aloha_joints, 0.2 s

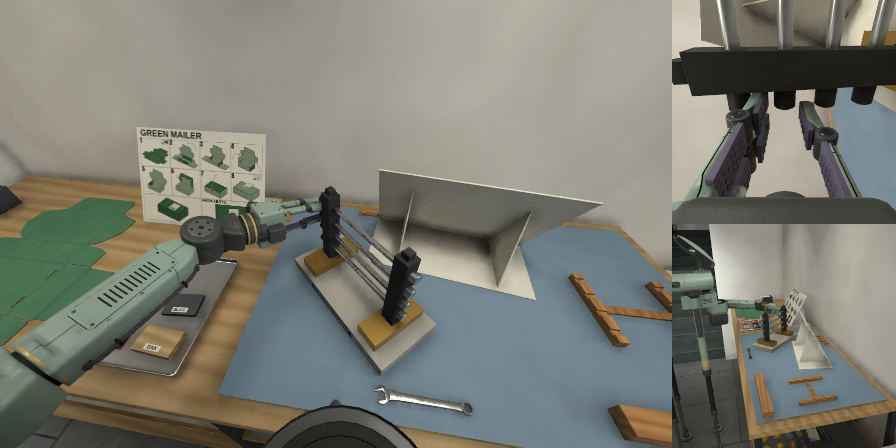R joints -96 91 93 119 15 31 -12, 714 67 184, 60 -78 -18, -11 14 -98, 29. Torso joints 603. Base. Camera 240 3 561, 75 3 -66, 3 -100 0
[-1.683, 1.591, 1.618, 2.069, 0.266, 0.545, -0.202, 0.24, 0.603, 0.000, 0.000, 0.000]

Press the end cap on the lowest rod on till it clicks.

[-1.675, 1.589, 1.619, 2.068, 0.268, 0.537, -0.201, 0.24, 0.603, 0.000, 0.000, 0.000]
